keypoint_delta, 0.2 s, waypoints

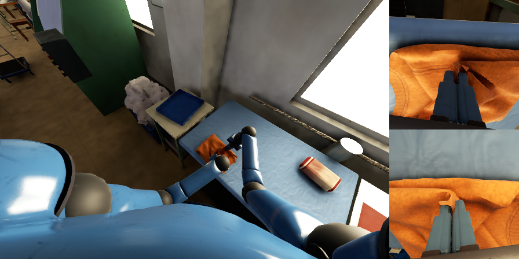R 230 813 412, -32 95 6, 64 26 -72, 6. L 131 813 308, 0 93 37, -64 -29 71, 5. Base. Head 10 55. Camera 1682, 0 82 57, 100 0 0

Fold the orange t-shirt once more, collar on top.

R503501497497499504503502497 L501500499501501499495499505 B500500500
